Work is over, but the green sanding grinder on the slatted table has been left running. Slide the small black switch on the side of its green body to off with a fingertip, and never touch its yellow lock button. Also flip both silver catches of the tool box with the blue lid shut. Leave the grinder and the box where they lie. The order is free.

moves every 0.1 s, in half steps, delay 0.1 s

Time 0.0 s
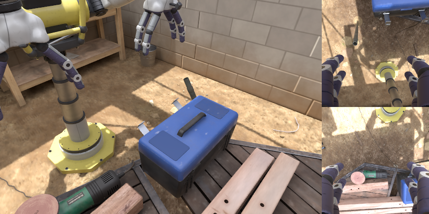C538 R409591384500600500574500567202t529383735i529616735m471616735r471384735e297534410 L501596501500600500426500433202t529617735i529383735m471383735r471617735e507531617

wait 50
R504520498498502496500t500505500i500495500m500495500r500505500
R510544497493502492500
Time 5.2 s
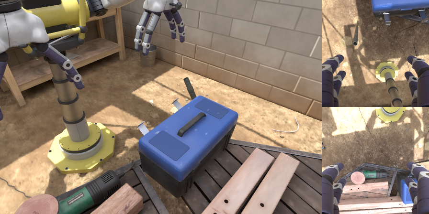C538 R409591384500600500574500567202t529383735i529616735m471616735r471384735e296535409 L501596501500600500426500433202t529617735i529383735m471383735r471617735e507531617

R516568495491504491500
R520580493489506487500t500503500i500497500m500497500r500503500
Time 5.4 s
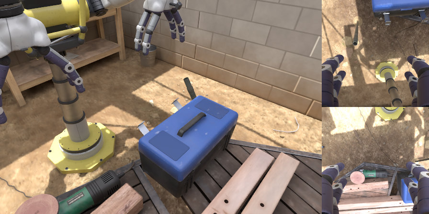C538 R411597384503600497575500566198t529388735i529611735m471611735r471389735e294538408 L501596501500600500426500433202t529617735i529383735m471383735r471617735e507531617

R520584493487504485500t500499500i500499500m500499500r500501500
R520586493487504485500t500504502i500491503m500491503r500509503
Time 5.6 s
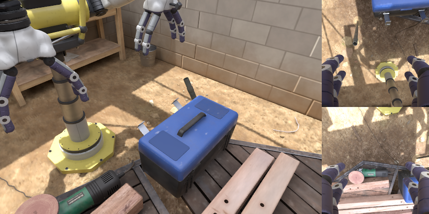C538 R413606383507599492577500564194t529390735i529610735m471610735r471390735e291541405 L501597501500600500426500433202t529617735i529383735m471383735r471617735e507531617

R520588493489506485500t500502500i500499500m500499500r500501500
R520588493489506485500t500507501i500490502m500490502r500510502
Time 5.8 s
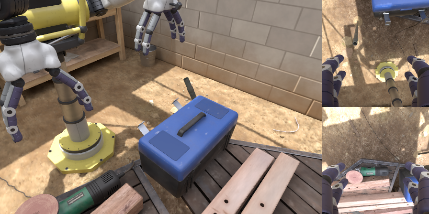C538 R416616382512598487578499563190t529391736i529607736m471607736r471393736e288545403 L501596501500600500426500433202t529617735i529383735m471383735r471617735e507531617

R520590493489504485500t500513502i500481503m500481503r500519503e471534484
R522588495489504483500t500502500i500498500m500498500r500502500e477532486
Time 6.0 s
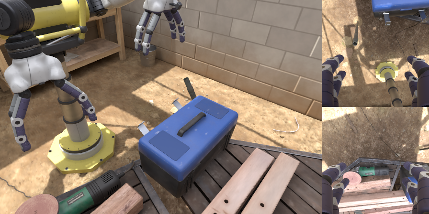C538 R418625381516597482579498561183t529394736i529603737m471603737r471397737e286549402 L501596501500600500426500433202t529617735i529383735m471383735r471617735e507531617

R522588493487504483500t500494498i500510497m500510497r500490497
R520586493487504485500
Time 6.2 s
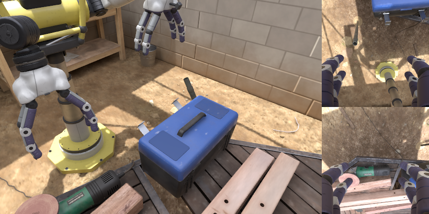C538 R421635380521595477580496559173t529398737i529597738m471597738r471403738e285552400 L501596501500600500426500433202t529617735i529383735m471383735r471617735e507531617

R520588495489504485500
R520582495489504485500
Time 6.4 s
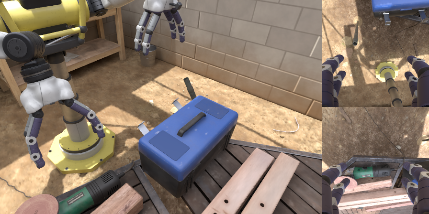C538 R423645379525593472581495558190t529392735i529607735m471607735r471393735e285557399 L501596501500600500426500433202t529617735i529383735m471383735r471617735e507531617

R514570495489504487500e493530492
R510550495493502490500e498516496
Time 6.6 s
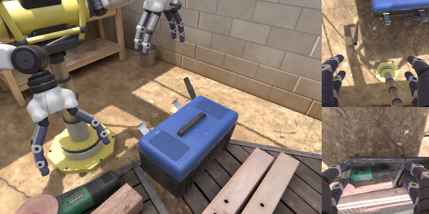C538 R426654378529590468582494557191t529391734i529608735m471608735r471392735e285560398 L501596501500600500426500433202t529617735i529383735m471383735r471617735e507531617

R506524500498500494500e494512496
hold
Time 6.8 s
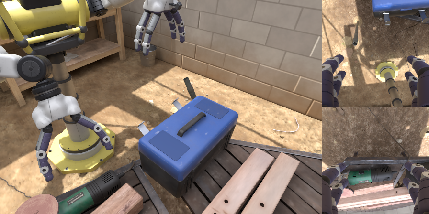C538 R427658377531589466582492556192t529391734i529608735m471608735r471392735e285562398 L501596501500600500426500433202t529617735i529383735m471383735r471617735e507531617

R498500500
R500500500500500500500
